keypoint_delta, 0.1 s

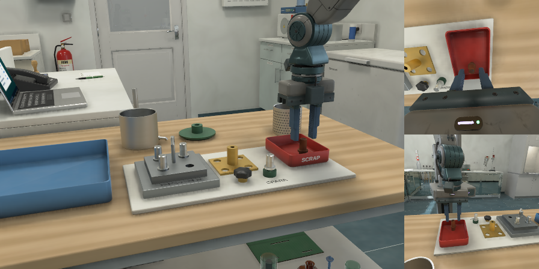R 219 261 780, 0 100 -1, 96 0 27, 34. Base. Camera 333, -1 31 95, 100 3 0

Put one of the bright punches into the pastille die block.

R490479491499500499499501499 B500500500
